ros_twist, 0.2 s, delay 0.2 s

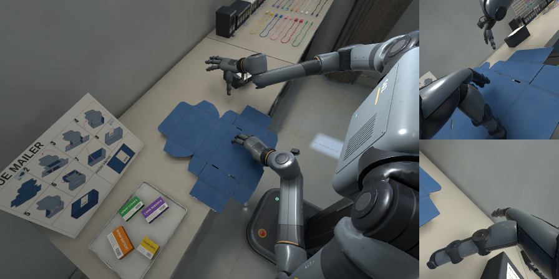R 654 -279 902, 35 -15 -93, 94 1 35, 96, tips 82 -27 95, 31 125 113, 6 150 105, -22 144 97. L 381 -19 826, 34 -13 -93, -87 33 -37, 96, tips 17 13 122, 29 -105 124, 6 -107 124, -18 -107 121. Base. Camera 269 418 1565, 31 -45 -84, -85 -52 -4

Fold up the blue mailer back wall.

right_twist: {linear: {x: -0.003, y: 0.002, z: -0.049}, angular: {x: 0.00, y: 0.00, z: 0.00}}
right_gripper: {position: 0.096}
right_thumb: {thumb_x: 0.038, thumb_y: 0.019, thumb_z: -0.043}
right_index: {index_x: 0.003, index_y: 0.020, index_z: -0.022}
right_middle: {middle_x: 0.000, middle_y: 0.000, middle_z: 0.000}
right_ring: {ring_x: 0.000, ring_y: 0.000, ring_z: 0.000}
left_twist: {linear: {x: 0.000, y: 0.000, z: -0.010}, angular: {x: 0.00, y: 0.00, z: 0.00}}
left_gripper: {position: 0.096}
left_thumb: {thumb_x: 0.000, thumb_y: 0.000, thumb_z: 0.000}
left_index: {index_x: 0.000, index_y: 0.000, index_z: 0.000}
left_middle: {middle_x: 0.000, middle_y: 0.000, middle_z: 0.000}
left_ring: {ring_x: 0.000, ring_y: 0.000, ring_z: 0.000}
cmd_vel: {linear: {x: 0.000, y: 0.000}, angular: {z: 0.00}}
